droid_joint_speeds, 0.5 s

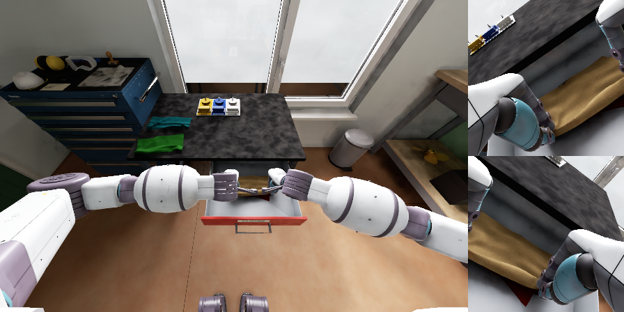R joints 55 56 -66 128 19 -75 71, 524 -178 744, -9 0 -100, 100 0 -9, 0, tips 19 50 154, 30 60 154, 6 63 155. L joints 74 37 -89 123 19 -87 88, 521 8 740, -10 0 -100, -100 0 10, 0, tips 21 -47 154, 30 -64 155, 5 -61 154. Torso joints 466. Base. Head 0 52. Camera 199 0 1418, 62 0 -79, 0 -100 0

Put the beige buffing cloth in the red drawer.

[-0.04, 0.02, -0.01, 0.04, 0.12, -0.06, -0.01, 1.00, 0.000, 0.000, 0.000, 0.000, 0.000, 0.000, 0.000, 0.000, 0.000, -0.06, 0.00, 0.02, 0.04, 0.13, -0.05, -0.01, 1.00, 0.000, 0.000, 0.000, 0.000, 0.000, 0.000, 0.000, 0.000, 0.000, 0.000, 0.000, 0.000, 0.000, 0.00, 0.00]
